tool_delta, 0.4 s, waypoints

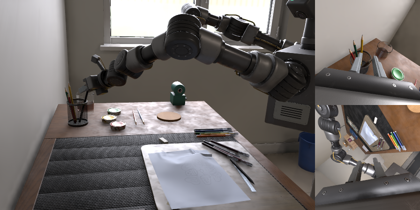R 115 166 1272, 7 45 -89, 37 81 45, 33. L -275 320 1166, -69 46 56, 66 8 75, 30. Camera 469, 1 31 95, 100 -4 0

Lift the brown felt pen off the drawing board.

R499500500500500500500 L468534359499469505483
